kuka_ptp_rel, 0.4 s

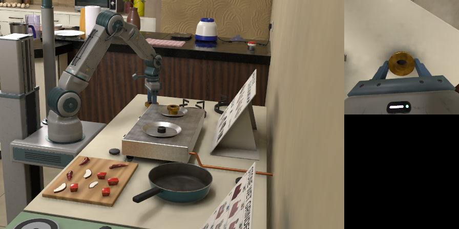R joints -49 30 12 102 -8 49 34, 325 435 27, 0 0 -100, -52 86 0, 70. Torso joints 390. Base. Camera 862 -1668 719, -19 93 -32, 98 22 4

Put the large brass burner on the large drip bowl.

PTP_REL {A1 2.90, A2 -5.91, A3 0.50, A4 0.94, A5 1.70, A6 4.84, A7 -2.71}
GRIP(59.6)
